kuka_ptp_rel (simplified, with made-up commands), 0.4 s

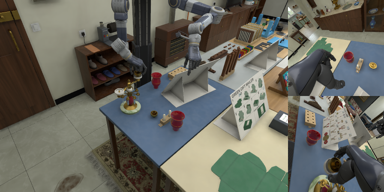R joints 31 6 -13 107 41 -110 -78, 355 -193 243, 1 0 -100, 25 97 0, 60, tips 15 9 124, 24 85 126, 7 84 126, -10 41 66, -21 39 59. L joints 33 78 -92 85 59 -53 49, 575 51 343, -4 -17 -98, -97 25 0, 48, tips 15 -4 124, 15 -89 125, 6 -44 74, -10 -40 66, -21 -40 59. Torso joints 787. Base. Camera 1410 -500 917, -74 25 -63, 32 95 0

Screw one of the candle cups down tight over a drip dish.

R: PTP_REL {A1 13.88, A2 5.76, A3 -18.74, A4 -4.38, A5 5.54, A6 -3.06, A7 -5.43}
R: GRIP(59.8)
L: PTP_REL {A1 -0.08, A2 0.03, A3 0.02, A4 -0.05, A5 0.02, A6 -0.04, A7 0.01}
L: GRIP(48.1)
